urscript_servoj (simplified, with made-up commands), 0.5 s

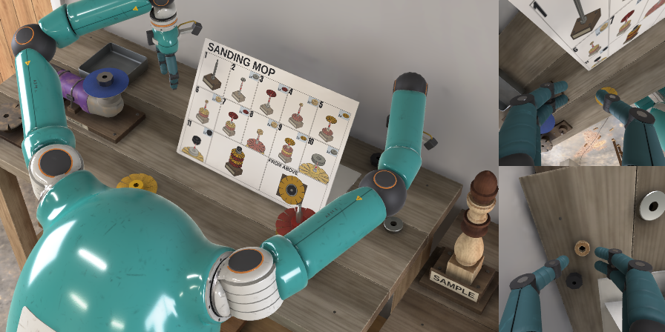R joints 110 46 -68 45 86 -94 -151, 684 -238 59, 0 -1 -100, -99 11 0, 38, tips 0 -28 145, 12 27 146, -12 27 146. L joints 123 82 -69 98 -71 105 -82, 501 281 227, 0 0 -100, -64 -77 0, 42, tips 0 30 145, 12 -29 146, -12 -29 147. Torso joints 373. Base. Camera -601 -761 1468, 56 42 -72, 57 -82 -3
right: servoj([1.9243, 0.7976, -1.1849, 0.7776, 1.5072, -1.6402, -2.6300])
right: rq_move(178)
right: set_thumb([0.000, -0.028, 0.145])
right: set_index([0.012, 0.027, 0.146])
right: set_middle([-0.012, 0.027, 0.146])
left: servoj([2.1534, 1.4258, -1.2105, 1.7045, -1.2433, 1.8381, -1.4391])
left: rq_move(171)
left: set_thumb([0.000, 0.030, 0.145])
left: set_index([0.012, -0.029, 0.146])
left: set_middle([-0.012, -0.029, 0.147])
set_torso([0.373])
set_base([0.000, 0.000, 0.0000])

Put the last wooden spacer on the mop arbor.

right: servoj([1.8691, 0.7815, -1.1812, 0.7684, 1.4869, -1.5868, -2.6160])
right: rq_move(201)
right: set_thumb([0.000, -0.020, 0.145])
right: set_index([0.012, 0.019, 0.146])
right: set_middle([-0.012, 0.018, 0.146])
left: rq_move(170)
